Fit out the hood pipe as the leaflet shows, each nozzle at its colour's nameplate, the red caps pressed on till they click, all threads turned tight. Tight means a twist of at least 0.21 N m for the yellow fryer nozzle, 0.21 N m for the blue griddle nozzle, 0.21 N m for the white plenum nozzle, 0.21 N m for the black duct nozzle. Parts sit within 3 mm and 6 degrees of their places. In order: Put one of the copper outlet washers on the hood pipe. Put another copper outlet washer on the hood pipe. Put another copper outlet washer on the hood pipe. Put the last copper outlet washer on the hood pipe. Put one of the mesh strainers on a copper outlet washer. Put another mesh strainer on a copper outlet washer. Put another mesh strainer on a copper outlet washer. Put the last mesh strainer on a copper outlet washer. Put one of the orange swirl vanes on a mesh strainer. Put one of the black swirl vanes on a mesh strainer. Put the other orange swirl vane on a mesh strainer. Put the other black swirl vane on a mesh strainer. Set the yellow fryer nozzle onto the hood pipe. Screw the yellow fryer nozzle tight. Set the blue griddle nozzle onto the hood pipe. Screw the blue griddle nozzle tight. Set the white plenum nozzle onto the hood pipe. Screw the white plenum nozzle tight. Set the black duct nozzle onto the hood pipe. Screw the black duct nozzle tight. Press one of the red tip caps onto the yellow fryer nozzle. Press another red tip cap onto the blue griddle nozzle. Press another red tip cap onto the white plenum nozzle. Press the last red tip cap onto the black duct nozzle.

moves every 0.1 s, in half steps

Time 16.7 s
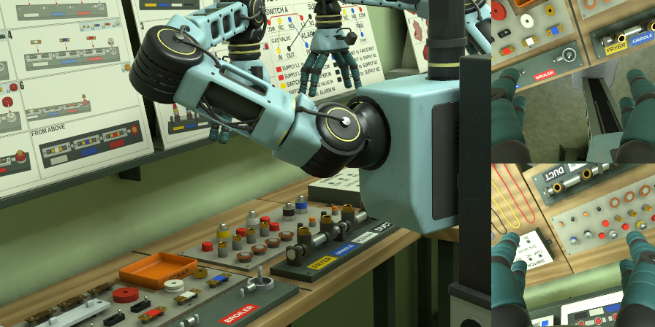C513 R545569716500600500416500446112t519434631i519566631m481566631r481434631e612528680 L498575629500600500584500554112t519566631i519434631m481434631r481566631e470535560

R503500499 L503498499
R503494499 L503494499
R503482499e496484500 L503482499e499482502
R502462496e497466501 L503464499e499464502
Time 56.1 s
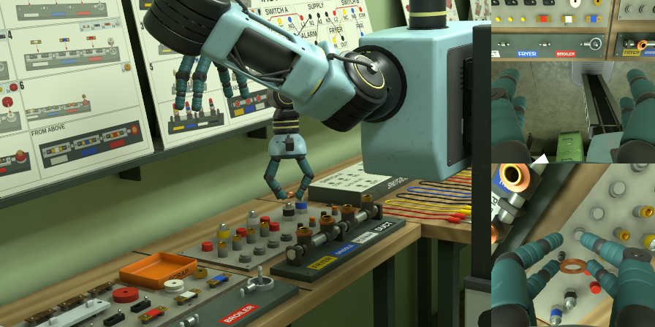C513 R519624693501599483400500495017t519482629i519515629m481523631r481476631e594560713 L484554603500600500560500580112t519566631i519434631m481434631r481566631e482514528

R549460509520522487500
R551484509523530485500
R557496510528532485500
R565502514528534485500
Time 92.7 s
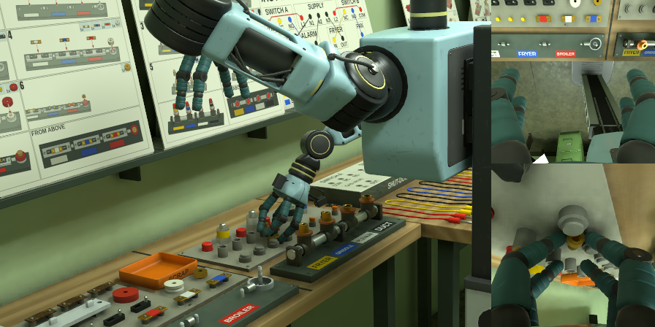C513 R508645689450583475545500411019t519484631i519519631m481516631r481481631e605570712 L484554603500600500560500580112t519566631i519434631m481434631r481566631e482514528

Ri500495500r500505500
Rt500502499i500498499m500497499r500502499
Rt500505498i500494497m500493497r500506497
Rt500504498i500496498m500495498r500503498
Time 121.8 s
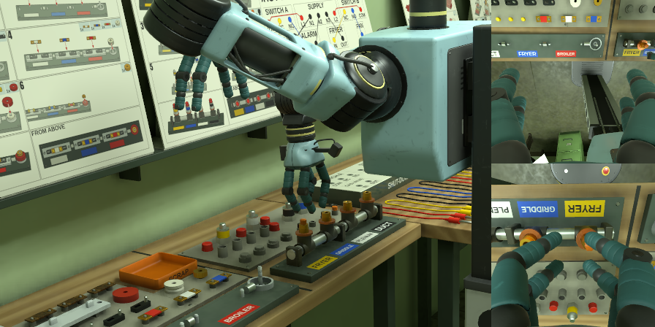C513 R527620661508600494441500420023t519481631i519520631m481520631r481480631e580550710 L484554603500600500560500580112t519566631i519434631m481434631r481566631e482514528

R505488616
R504496620
R504502620e550490516
R502512619
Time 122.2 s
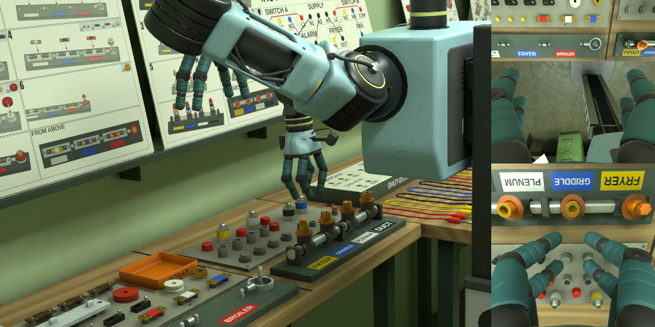C513 R528620682508599493441500420023t519481631i519520631m481520631r481480631e591548714 L484554603500600500560500580112t519566631i519434631m481434631r481566631e482514528

R504526615
R504550602
R502574586
R502592559
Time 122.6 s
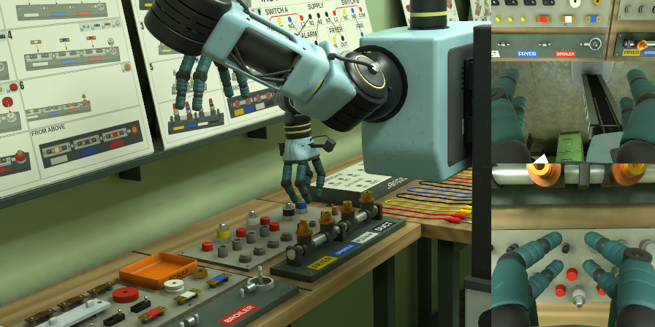C513 R528627697508599493441500420023t519481631i519520631m481520631r481480631e596551715 L484554603500600500560500580112t519566631i519434631m481434631r481566631e482514528

R501598534
R502588514
R503570504
R503544499
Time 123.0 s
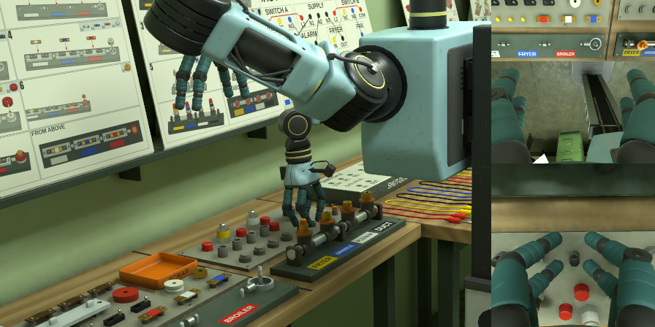C513 R528642702509599494441500420023t519481631i519520631m481520631r481480631e594557714 L484554603500600500560500580112t519566631i519434631m481434631r481566631e482514528

hold
hold
hold
hold
Rt500506500i500494500m500495500r500505500
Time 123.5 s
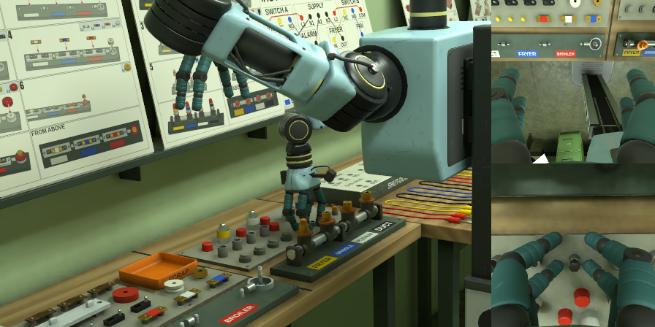C513 R528645702508599494441500420023t519481631i519520631m481520631r481480631e593559713 L484554603500600500560500580112t519566631i519434631m481434631r481566631e482514528

R501500498
Rt500506500m500495500r500505500
Rt500506500i500494500m500495500r500505500
R501498498t500506500i500494500m500495500r500505500
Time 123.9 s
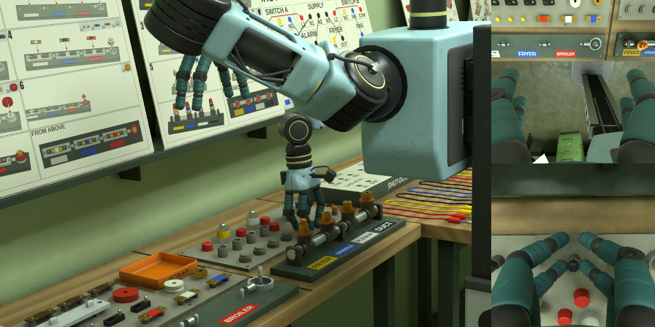C513 R528645702508599494441500420007t519489631i519513631m481514631r481486631e593559713 L484554603500600500560500580112t519566631i519434631m481434631r481566631e482514528

Rt500506500i500494500m500499500r500505500
Rt500506500i500494500m500500499r500499500
Ri500494500
Rt500502498i500496498m500494498r500506498
